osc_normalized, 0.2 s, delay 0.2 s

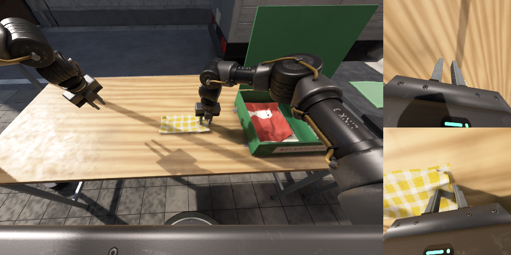R 598 -70 813, 5 3 -100, 6 -100 -3, 33. L 575 392 957, 30 2 -96, 78 -58 23, 20. Base. Head 0 52. Camera 125 -1 1373, 62 0 -79, 0 -100 0

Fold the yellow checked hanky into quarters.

[-0.006, 0.032, 0.001, -0.004, -0.001, 0.001, 0.81, 0.000, 0.000, 0.000, 0.000, 0.000, 0.000, 0.64, 0.000, 0.000, 0.000, 0.000, 0.000]
